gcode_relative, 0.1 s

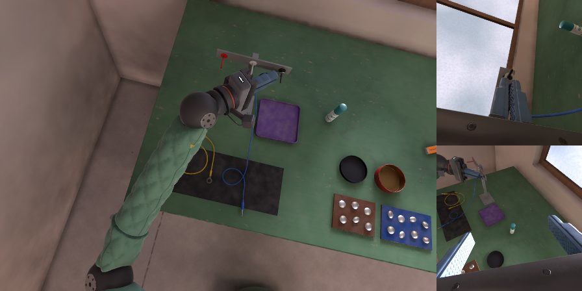R 770 -111 469, 48 65 -59, 87 -43 23, 110. L 871 310 248, 64 -77 -7, -11 1 -99, 5. Camera 478 454 834, 32 -6 -95, 14 -98 11

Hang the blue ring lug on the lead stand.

T2 G91 G1 X0.0 Y0.0 Z0.0 A0.0 B0.0 C0.0 S0.0
